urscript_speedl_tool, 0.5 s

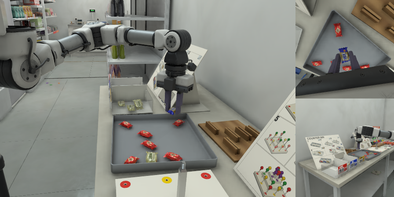R 91 302 722, 0 100 0, 83 0 -55, 27. Base. Camera 1247, 1 35 94, 100 -2 0

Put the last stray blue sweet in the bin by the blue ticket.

speedl(in_tool([0.102, -0.209, -0.015, -0.01, 0.01, -0.40]), a=5)
rq_move(199)
set_base([0.000, 0.000, 0.000])
